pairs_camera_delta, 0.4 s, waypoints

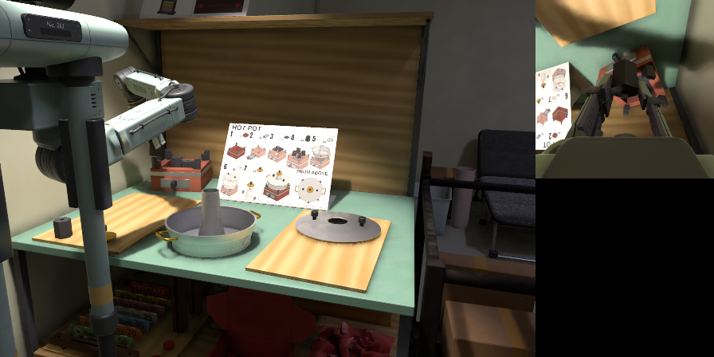R -420 -138 1613, 23 81 53, -81 -14 57, 39. Base. Camera 1242, 1 -97 -25

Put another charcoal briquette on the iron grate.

position x=+26 y=-18 z=+92 rotation rx=+5.3 ry=-24.5 rz=-8.2 grip=-11 | base forward=+0 left=+0 turn_left=+0.0
